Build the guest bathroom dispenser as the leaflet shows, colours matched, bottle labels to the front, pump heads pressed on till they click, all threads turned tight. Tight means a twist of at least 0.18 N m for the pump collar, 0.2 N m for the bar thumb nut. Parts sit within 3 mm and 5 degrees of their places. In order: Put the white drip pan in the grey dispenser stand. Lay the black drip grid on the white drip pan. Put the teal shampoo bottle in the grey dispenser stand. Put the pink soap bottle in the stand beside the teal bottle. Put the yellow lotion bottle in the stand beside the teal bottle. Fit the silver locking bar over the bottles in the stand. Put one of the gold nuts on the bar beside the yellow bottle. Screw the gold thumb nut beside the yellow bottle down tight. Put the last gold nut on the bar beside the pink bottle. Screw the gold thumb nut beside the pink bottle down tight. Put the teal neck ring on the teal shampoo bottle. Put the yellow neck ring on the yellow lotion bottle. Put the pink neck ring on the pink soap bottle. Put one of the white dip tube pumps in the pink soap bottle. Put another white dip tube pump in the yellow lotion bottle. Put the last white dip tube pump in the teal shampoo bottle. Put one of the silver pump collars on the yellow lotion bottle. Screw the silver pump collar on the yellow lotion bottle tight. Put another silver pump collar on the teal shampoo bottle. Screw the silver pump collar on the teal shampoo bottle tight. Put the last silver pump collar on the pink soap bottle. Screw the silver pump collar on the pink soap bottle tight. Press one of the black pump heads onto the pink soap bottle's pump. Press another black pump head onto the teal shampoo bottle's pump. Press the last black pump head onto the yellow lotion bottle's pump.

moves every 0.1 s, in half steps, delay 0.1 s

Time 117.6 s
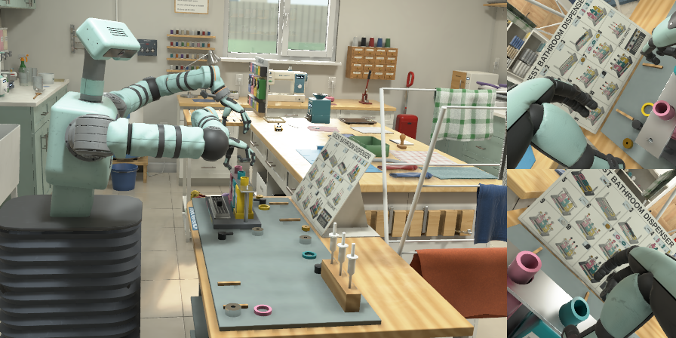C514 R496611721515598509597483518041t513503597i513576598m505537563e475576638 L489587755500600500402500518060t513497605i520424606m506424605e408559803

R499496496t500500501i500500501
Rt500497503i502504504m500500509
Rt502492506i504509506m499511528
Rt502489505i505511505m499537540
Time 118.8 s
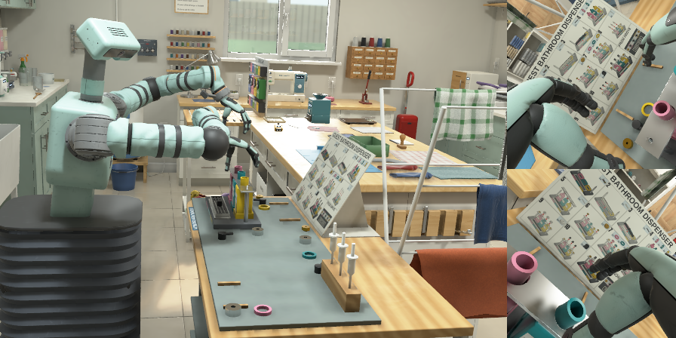C514 R497610720515599508597484518080t513492604i520584605m505585605e475575638 L489587755500600500402500518060t513497605i520424606m506424605e408560803

R552484460496486503500t500513500i500487500m500488500
R568498449495480505500t500512500i500494500m500489500
R576508444495478505500t500506500i500495500m500495500
R576518444495480505500t500501500i500499500
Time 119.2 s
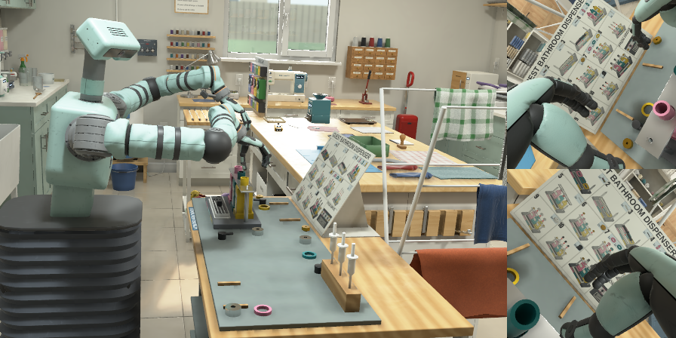C514 R509608712511599506595487530050t513508604i520570605m505570605e477575629 L489587755500600500402500518060t513497605i520424606m506424605e408560803

R572530447495480505500t500506500i500496500m500498500
R568542449497482505500t500502500i500499500
R563552452497482505500t500507500i500497500m500496500
R561556453496482503500t500499500i500501500m500499500
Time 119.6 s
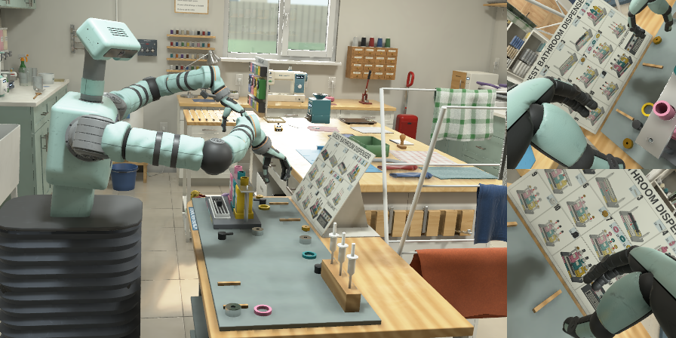C514 R525617701506600504590493544043t513512605i520567605m505569606e478580619 L489587755500600500402500518060t513497605i520424606m506424605e407559803

R561558453496484503500
R559558455497484505500
R557558455497484505500
R552552460499484504500
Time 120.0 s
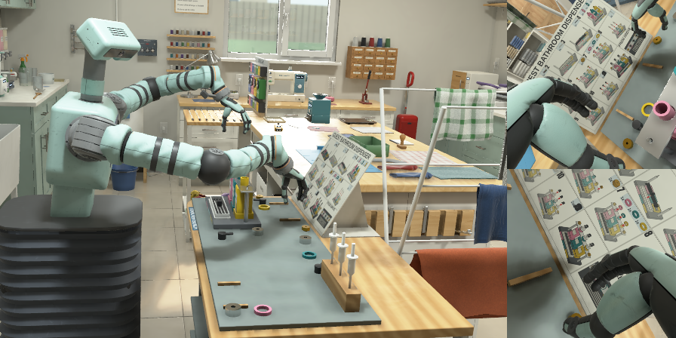C514 R540630691502600501583498556044t513511605i520568605m505568606e477586616 L489587755500600500402500518060t513497605i520424606m506424605e407559803

R543544468498488502500
R527536479498492500500
R510530488500496500500
R499520496
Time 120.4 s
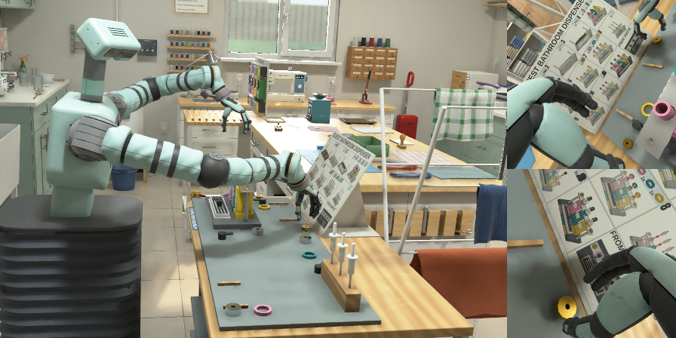C514 R548640686500600500578500562044t513511604i520568605m505568606e476590621 L489587755500600500402500518060t513497605i520424606m506424605e407559803

R496508499
hold
hold
hold
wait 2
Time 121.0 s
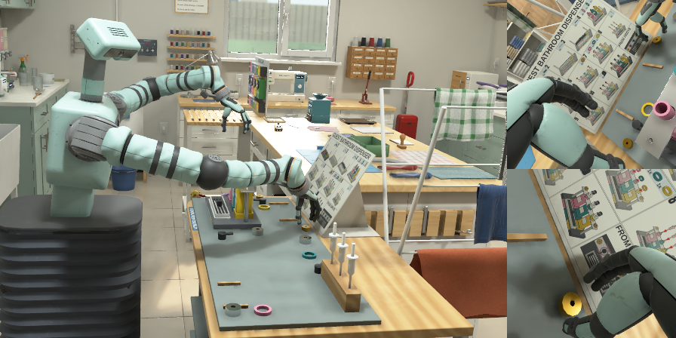C514 R548643686500600500578500562044t513511604i520568605m505568606e475592622 L489587755500600500402500518060t513497605i520424606m506424605e407559803

R496496499
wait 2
R496508499t500503500i500497500m500497500
R494520499t500505500i500495500m500495500
R496524499m500495500
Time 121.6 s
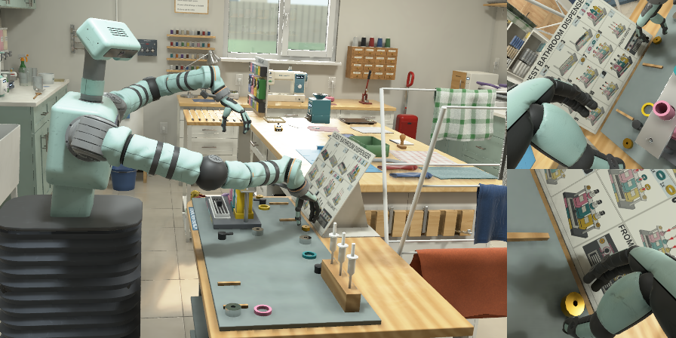C514 R548645686500600500578500562042t513512605i520566605m505567606e475592622 L489587755500600500402500518060t513497605i520424606m506424605e407559803

R497520496t500504500i500495500m500495500
R495510497t500504500i500495500m500495500
Rt500504500i500495500m500495500
Rt500504500i500495500m500494500
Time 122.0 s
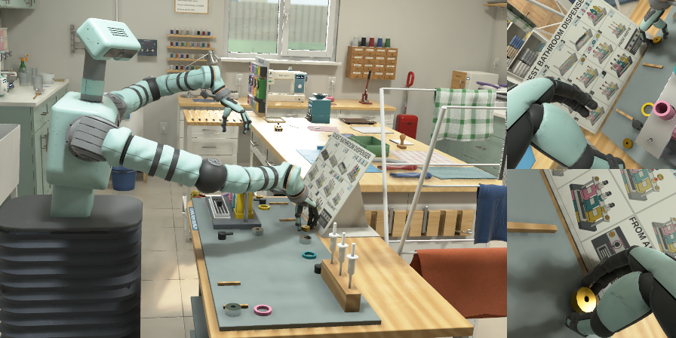C514 R548649686500600500578500562031t513517605i520560605m505560606e474594624 L489587755500600500402500518060t513497605i520424606m506424605e407559803

Rt500504500i500495500m500494500
Rt500504500i500495500m500494500
Rt500505500i500495500
Rt500501500i500499500m500498499
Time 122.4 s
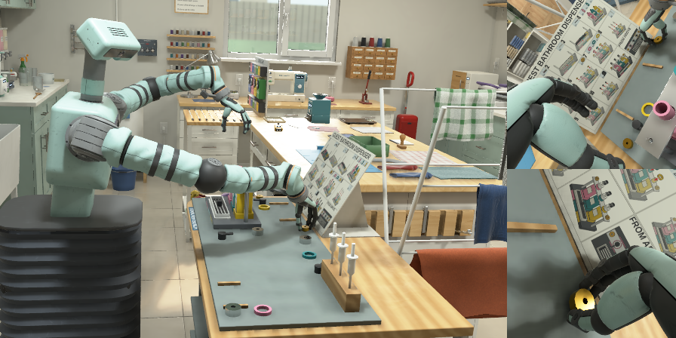C514 R548649686500600500578500562022t513520605i520555605m505555606e474594624 L489587755500600500402500518060t513497605i520424606m506424605e407559803

Rt500507498i500498499m500496498
Rt501513496i499495498m500493497
R498494498t501518495i499492498m500492497
R498480498
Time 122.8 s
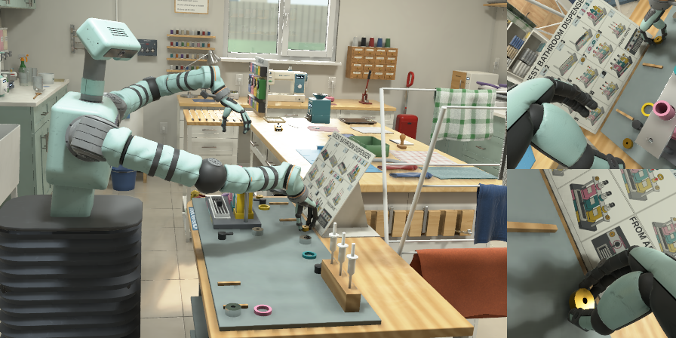C514 R548649686500600500578500562020t513522604i520554605m505554606e474594624 L489587755500600500402500518060t513497605i520424606m506424605e407559803

R497466496i499491498m500491497
R495462497
R495466497m499491496
R498478498
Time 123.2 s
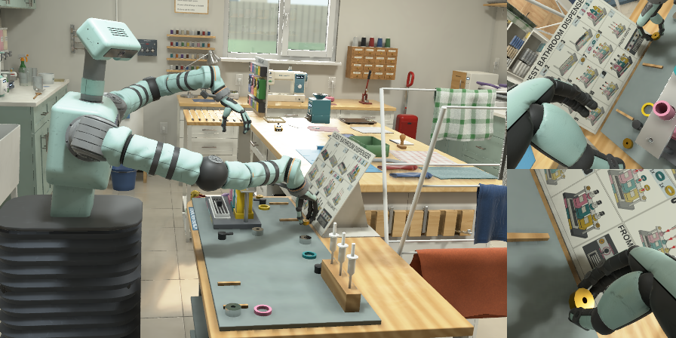C514 R548643686500600500578500562019t513522604i520554606m506554606e475592622 L489587755500600500402500518060t513497605i520424606m506424605e407559803

R498490498
hold
hold
R477482498500494500500
R455466500500486500500
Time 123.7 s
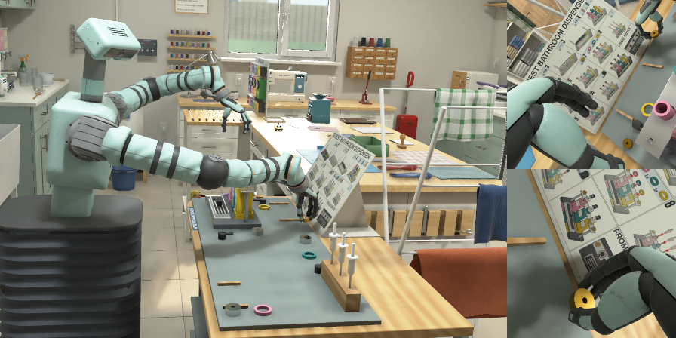C514 R548641686500600500578500562019t513522604i520554606m505553605e475591622 L489587755500600500402500518060t513497605i520424606m506424605e407559803

R439452500500482502500e503488449
R427442503503478504500e503482447
R421440502503474504500
R421438502501474504500
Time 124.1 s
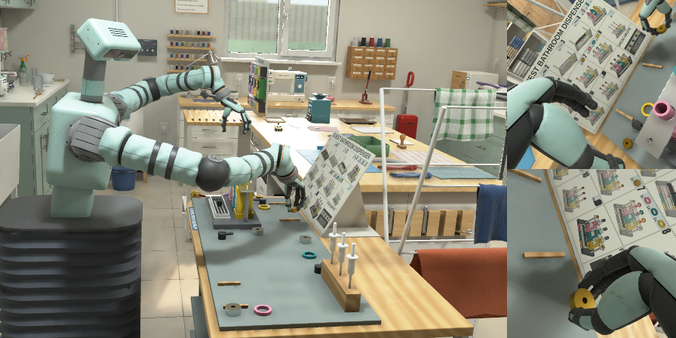C514 R536632687500600501569500572019t513522604i520554606m505553605e476589610 L489587755500600500402500518060t513497605i520424606m506424605e407560803

R419438504501474504500
R419438504503474504500
R419440502503474504500t502516495m500493497
R419444502501474504500
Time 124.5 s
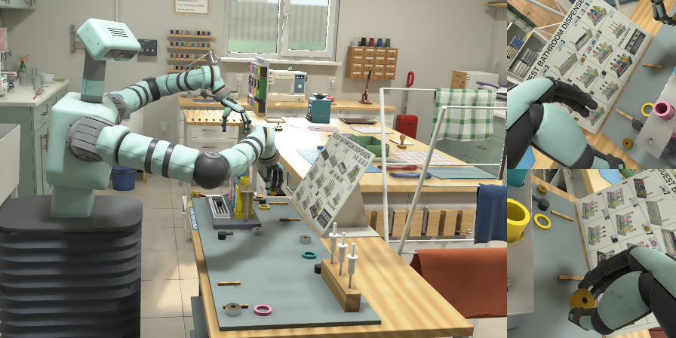C514 R519619687499600502554499584019t513522604i520554606m505553605e476585601 L489587755500600500402500518060t513497605i520424606m506424605e408560803

R427454503501476504500
R440468502503480504500
R462492501501486504500
R482512499500494502500
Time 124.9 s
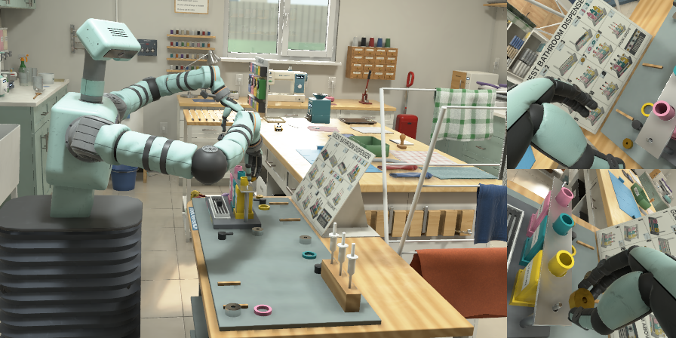C514 R503610688497600502539499592019t514522604i520554606m505553605e475581596 L489587755500600500402500518060t513497605i520424606m506424605e408560803

R494512499
hold
hold
hold
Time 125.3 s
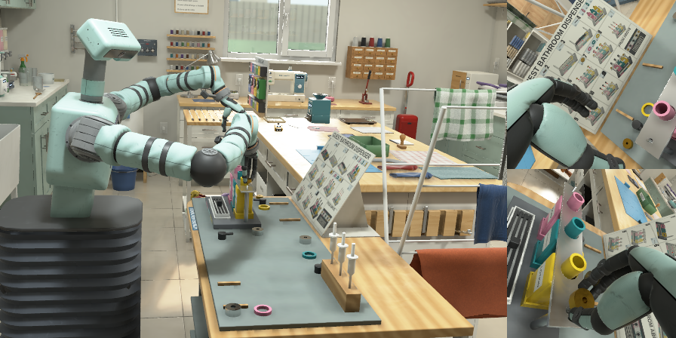C514 R501612688496600502537499593019t514522604i520554606m505553605e475582596 L489587755500600500402500518060t513497605i520424606m506424605e408560803

R498500498
R499506496502500500500
R499508496
R500506498
R498504498
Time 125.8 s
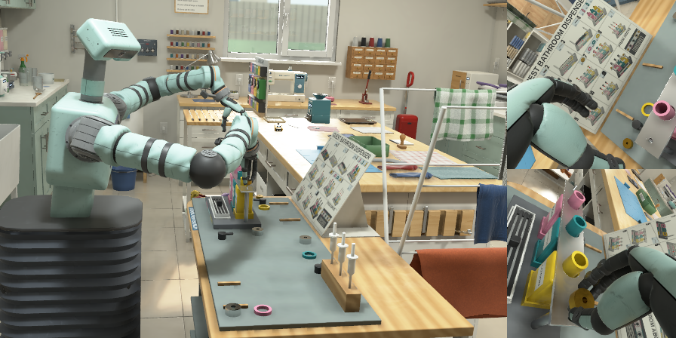C514 R501614688496600503537498593019t514522604i520554606m505553605e475584595 L489587755500600500402500518060t513497605i520424606m506424605e408560803

R498502498
R498502498t501516496i498491497m500493498
hold
hold
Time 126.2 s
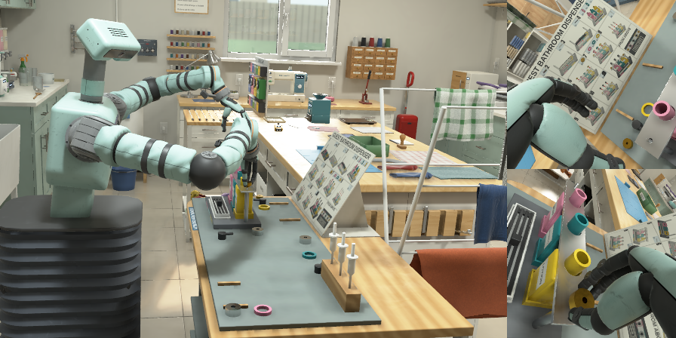C514 R501615688496600503537499593019t514522604i520554606m505553605e475584595 L489587755500600500402500518060t513497605i520424606m506424605e408560803

hold
R498502498500500498500
R498508498499504496500
R498506498500532498500
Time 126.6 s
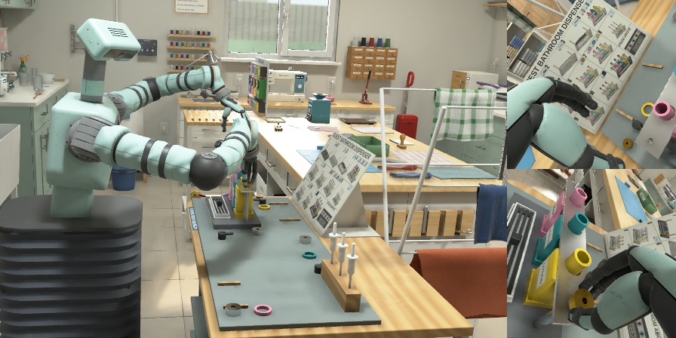C514 R501616688497600503537499593019t513522605i519554605m505553606e475584595 L489587755500600500402500518060t513497605i520424606m506424605e408560803

R500502498500562500500
R500502498500574500500
R499502496500576500500
R499502496500576498500
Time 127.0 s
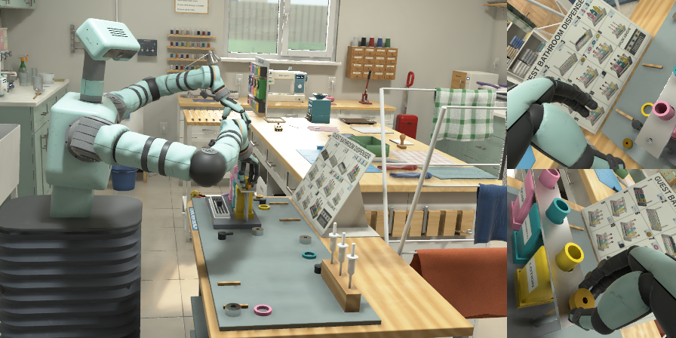C514 R501616688498600504569499573019t513522605i519554605m505553606e475581596 L488587755500600500402500518060t513497605i520424606m506424605e408560803

R499500496500572498500
R499500496500544498500
R499500496500516500500
hold
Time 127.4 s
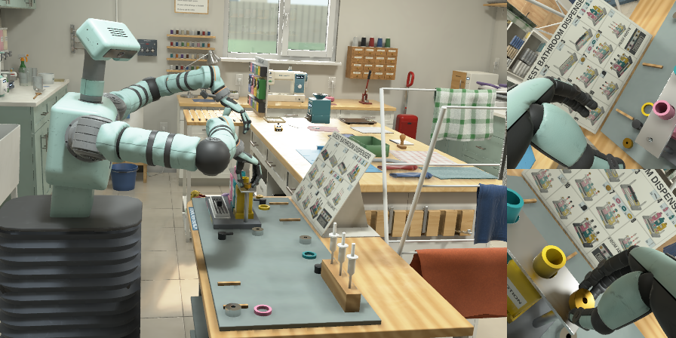C514 R502616688501600504594498533019t513522605i520554605m505553606e477576603 L489587756500600500402500518060t513497605i520424606m506424605e408560803

hold
Rt501513497i499493498m500495499
Rt500504499i500498499m500498499
Rt500499500i500501500m500501500
Rt500499500i500501500m500501500
Rt500498500i500502500m500502500
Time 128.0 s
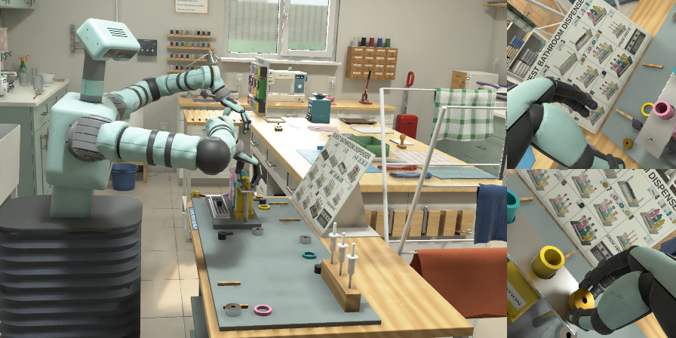C514 R502616687501600504595498532021t513521605i520554605m505554606e477576603 L489587755500600500402500518060t513497605i520424606m506424605e408560803

Rt500498500i500503500m500503500
Rt500495500i500506500m500507500
Rt500490500i500511500m500512500
Rt500486500i500515500m500516500
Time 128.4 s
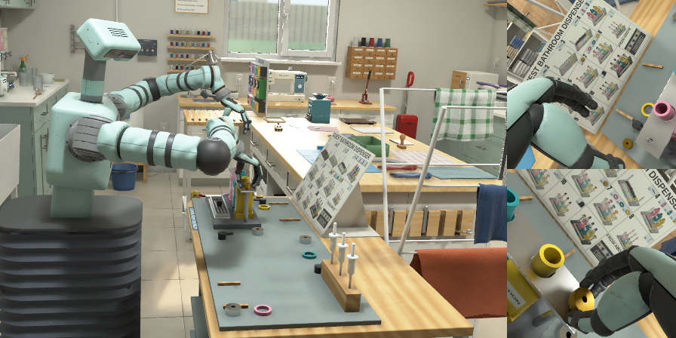C514 R502617687501600504595498532029t513517605i520559605m505559606e477576603 L489587755500600500402500518060t513497605i520424606m506424605e408560803

Rt500484500i500517500m500518500
Rt500489500
Rm500507499
R500498500
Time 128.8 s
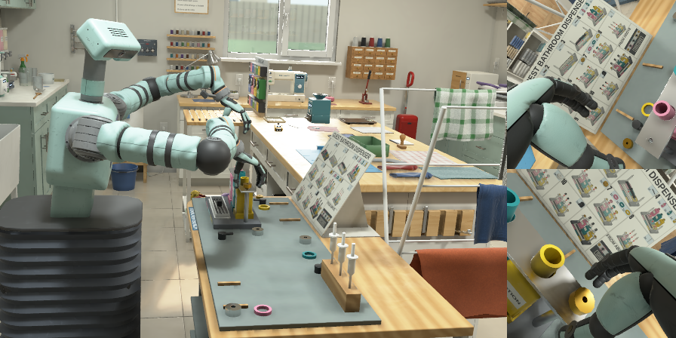C514 R502617687501600504595498532062t513502605i520576606m505576606e477576603 L489587755500600500402500518060t513497605i520424606m506424605e408560803

R509498505496500501500
R520500511492498501500
R520500521496492501500t500501500
R513498528500486500500
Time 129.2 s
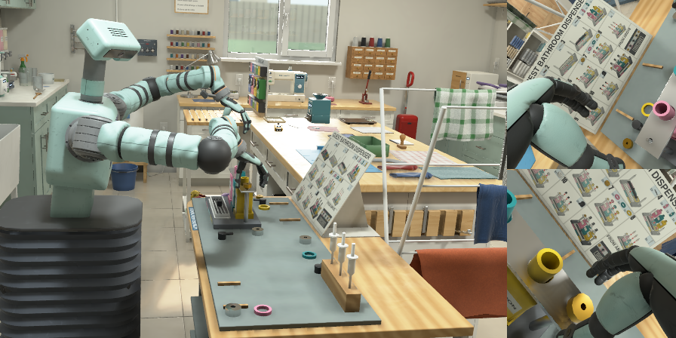C514 R505617689500600500594500533066t513500605i520578605m505578605e478576607 L489587755500600500402500518060t513497605i520424606m506424605e408560803

R512496524500482498500
R513496518500480498500
R516496511502482500500
R517496505502482500500
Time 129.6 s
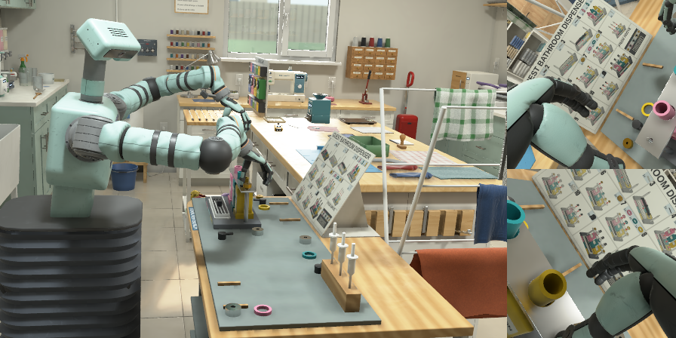C514 R507617695500600500590500545068t514497604i520578605m505578605e478578610 L489587755500600500402500518060t513497605i520424606m506424605e408560803

R518498497500480500500t497505500
R517498491500480500500t495505500
R511498484502482498500t491506500
R504498477502480498500
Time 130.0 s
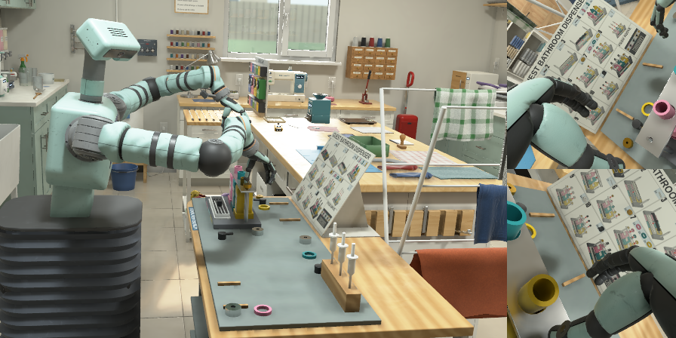C514 R511617696499600500582501557066t522500604i520578605m505578605e478579609 L488587756500600500402500518060t513497605i520424606m506424605e408560803

R496500474500478500500t487499499
R487500474500480500500t485493499
R478500479500480500500t488487498
R470498489500480500500t493485498
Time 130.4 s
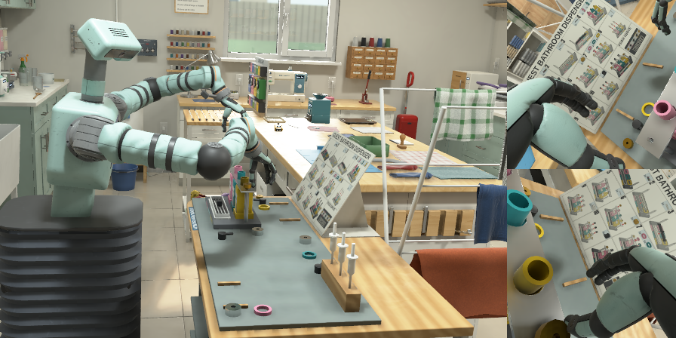C514 R511617693500600500574500568053t511513604i520578605m505578605e477580604 L489587755500600500402500518060t513497605i520424606m506424605e408560803

R467496500500480500500t499487499
R471496509500480500500t505496501
R478498516500480500500t507501501
R483500519500482500500t507503501
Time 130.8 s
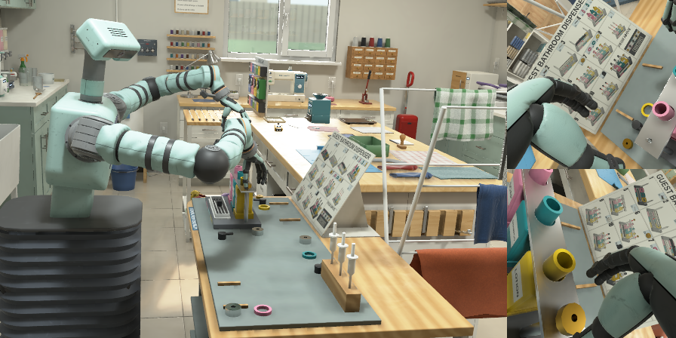C514 R504617693500600500561500579069t507497604i520578605m505578605e477582602 L488587755500600500402500518060t513497605i520424606m506424605e408560803

R489498520500482500500t506504501
R496496523502482500500t504505501
R502496522502482500500t502506501
R509498517500480500500t500507501
